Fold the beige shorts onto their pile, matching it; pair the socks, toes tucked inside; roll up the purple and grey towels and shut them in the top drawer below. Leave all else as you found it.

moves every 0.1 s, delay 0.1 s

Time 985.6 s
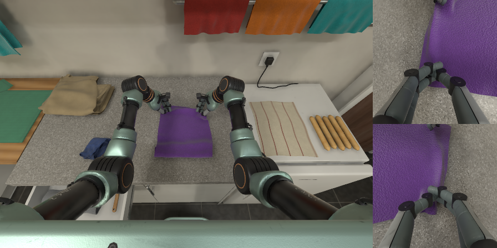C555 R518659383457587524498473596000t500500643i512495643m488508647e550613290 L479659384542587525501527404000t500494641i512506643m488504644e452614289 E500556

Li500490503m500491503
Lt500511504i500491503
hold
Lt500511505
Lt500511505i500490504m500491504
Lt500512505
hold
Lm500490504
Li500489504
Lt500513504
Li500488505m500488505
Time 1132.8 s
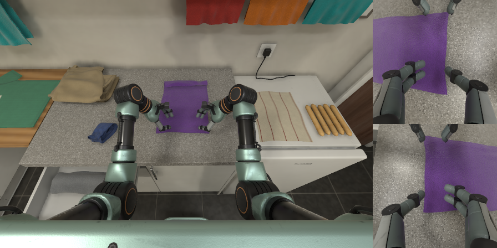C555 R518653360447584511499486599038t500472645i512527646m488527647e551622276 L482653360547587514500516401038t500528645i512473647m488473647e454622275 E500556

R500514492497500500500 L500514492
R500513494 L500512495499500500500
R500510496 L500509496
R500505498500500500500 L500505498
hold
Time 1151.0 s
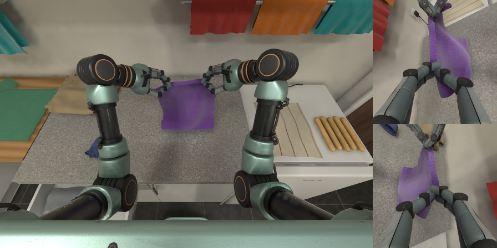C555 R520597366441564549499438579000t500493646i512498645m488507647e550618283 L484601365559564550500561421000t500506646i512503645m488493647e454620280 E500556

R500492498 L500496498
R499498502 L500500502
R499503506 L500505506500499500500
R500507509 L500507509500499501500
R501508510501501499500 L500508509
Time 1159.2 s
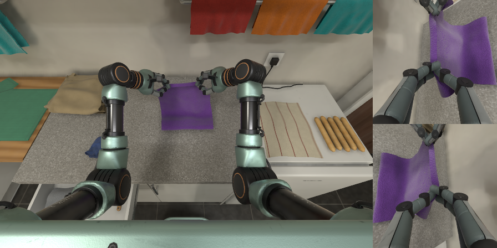C555 R516621387445566552499438578000t500493646i512498645m488508647e549617284 L480623386553566553500563422000t500506646i512503645m488493647e450618283 E500556

R500512510502501499500 L500512509501499501500
R500513510502501499500 L500512508
R500513510502502498500 L500512508502499501500
R500513509 L500512509
R500512509501501499500 L500512508
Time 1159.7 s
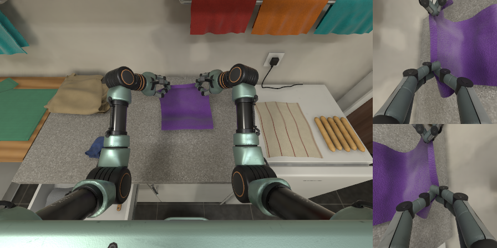C555 R516628392448566555500436577000t500493645i512498645m488508647e548616285 L480630391551566555500564423000t500506646i512503645m488493647e450618283 E500556

R500512509 L500512509501499501500
R500512510501501499500 L500511509
R500512510502501499500 L500511509502499501500
R500512510 L500511509
R500512509502500500500 L500511509502499500500
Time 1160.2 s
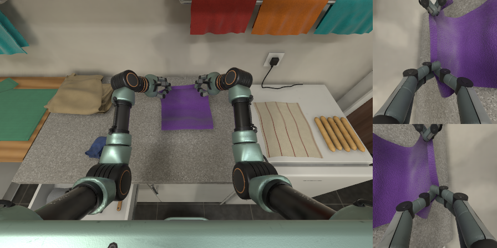C555 R516635398450565557500434575000t500493645i512498645m488508647e549615287 L480637397550565557500566424000t500506646i512503645m488493647e450616285 E500556

R500512509502501500500 L499511509502499500500
R500512510502501499500 L499511509502500501500
R500512511502500499500 L500510510502500501500
R500511511502500500500 L500510510502500500500
R500512510502501500500 L500511510502499500500
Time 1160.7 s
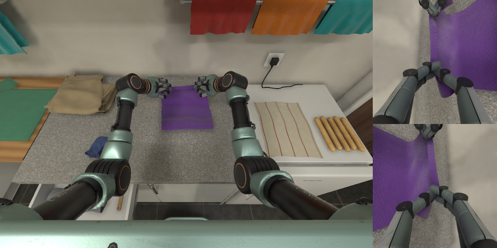C555 R515643405450564559500432573000t500493645i512498645m488508647e550613291 L480644403549564559500568427000t500506646i512503645m488493647e449615288 E500556

R500511510503501499500 L499511510503499501500
R500512510 L500511509
R500512510502500500500 L500511508502500500500
R500512510503501500500 L499510509502499500500
R501513509 L499512508502499501500
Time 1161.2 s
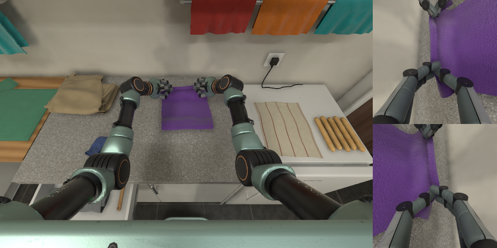C555 R515649411451562562500429571000t500493645i512498645m488508647e551610295 L479650408548562562500571429000t500506645i512503645m488493647e449612292 E500556

R500512509502501499500 L500511508502499501500
R500512509 L500511508502499501500
R500512508502500499500 L500511507
R500510506 L500509505502500500500
R500507503501501500500 L499506502
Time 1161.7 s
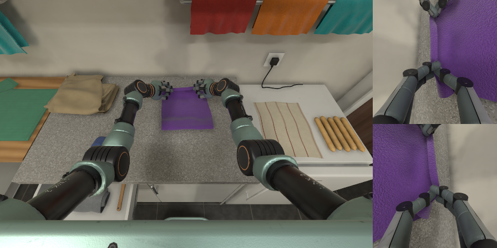C555 R515656416452561564499427569000t500493645i512498645m488508647e552604300 L479656413547561564500573431000t500506645i512503645m488493647e449608296 E500556

R500501501501501500500 L499502500
hold
hold
hold
hold
hold
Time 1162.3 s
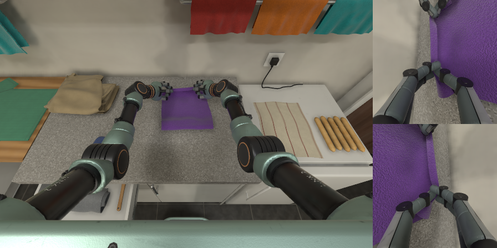C555 R515657416453560565500427568000t500494645i512498645m488508647e552604301 L479657413547560565500573432000t500506645i512503645m488493647e449608296 E500556

R500495498498500500500t500512494i500496497m500490495 L500495499498500501500t500488493i500504497m500511495
R500491498496500500500t500493499i500515501m500507499 L500491498496500501500t500507499i500485502m500493499
R501486496495500500500t500475501i500532502m500525500 L501486496495500500500t500525501i500465502m500472500
R502484492495500500500t500468501i500536502m500532500 L501484493495500500500t500531501i500460502m500466500
R502483490494500500500t500470500i500528501m500528500 L502482492495500500500t500530500i500471500m500472499
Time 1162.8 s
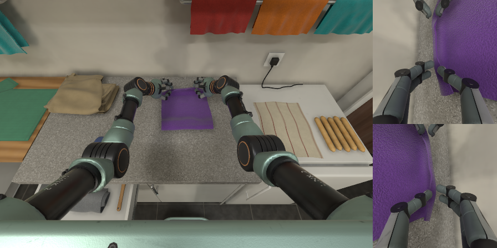C555 R516652415453565560500432573045t500468646i512529648m488532647e552604300 L479652412547565560500568427045t500531646i512470648m488467647e449607296 E500556

R501484488493500500500t500483499i500518499m500515499 L502483490494500500500t500517499i500482499m500486499
R502485488493500500500 L503486489493500500500
R502486487493500500500t500498500 L503487488493500500500
R503487486494500500500 L503488487493500500500
R502489485494499500500 L504489486493500500500
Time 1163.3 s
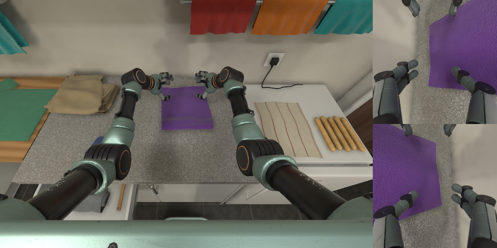C555 R517646409453571553500440580068t500457645i512542647m488542646e551606298 L481646407547571553500560420067t500543645i512459647m488458646e450608296 E500556

R502493483493499500500 L504491484493500500500
R503494483493500500500 L504494483493500500500
R503497482492500500500 L504497483493500500500
R503498482492500500500 L504498483492500500500
R502499482493500500500 L503499484493500500500
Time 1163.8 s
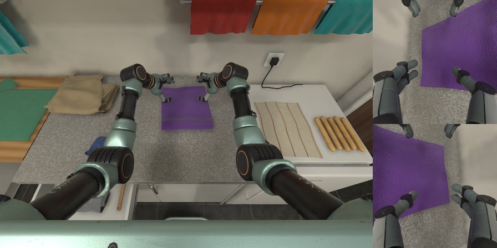C555 R518644400453578542500453588068t500457646i512542646m488542646e551608296 L483644398546578542501547412068t500543645i512458647m488458646e452610294 E500556

R502499482494500500500 L503499484493501500500
R502500482494500500500 L503500483493501500500
R502500482494500500500 L503500483494500500500
R502500482494500500500 L503500482494500500500
R502500482494500500500 L503500482494500500500
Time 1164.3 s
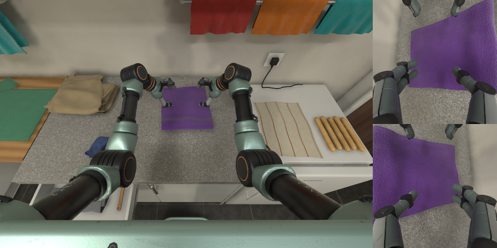C555 R519644392453582534500461592068t500457646i512542646m488542646e551611293 L484644390547582534500538408068t500543645i512458647m488458646e454611292 E500556

R501500482493500500500 L503499483494500500500
R501500483493499500500 L503500483494500500500
R501500483494499500500 L502501483494500500500
R501502482494500500500 L502502483493500500500
R501502482494500500500 L502502483494500500500
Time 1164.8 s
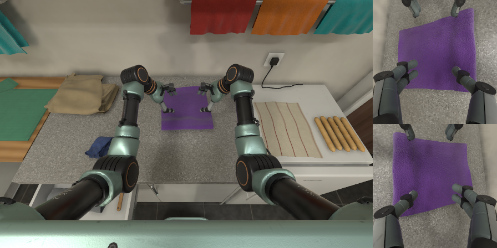C555 R520645383453585524499472596068t500457646i512542646m488542646e551613290 L486645381547585525501527404068t500543645i512458647m488458646e455613289 E500556

R501503483494500500500 L502503483495501500500
R501505483495500500500 L502505483495501500500
R501507483495500500500 L502505484495500500500
R500507484495500500500 L501507484495500500500
R500508485495500500500 L501508485495500500500
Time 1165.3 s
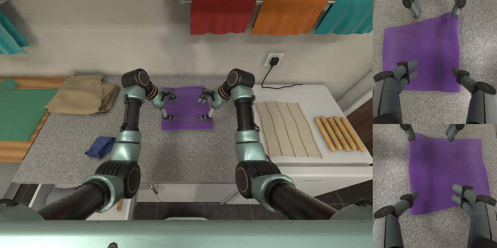C555 R520648374453587516500481598068t500457646i512542646m488542646e551616287 L487648373547587517500519402068t500543645i512458647m488458646e457615286 E500556

R500509485495500500500 L501510486495500500500
R501509486495500500500 L501510487495500500500
R501508489496500500500 L500508489496500500500
R500505492497500500500 L500505491497500500500
R500502496 L500502495
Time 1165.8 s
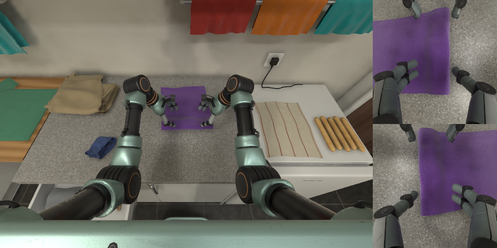C555 R521653368453588510500489599068t500457646i512542646m488542646e551617284 L487653367547588510500511401068t500543645i512458647m488458646e457617283 E500556

hold
R500499499
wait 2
R500501498 L500501498
R500504496 L500504497500500501500
R500507495500499499500 L500507496
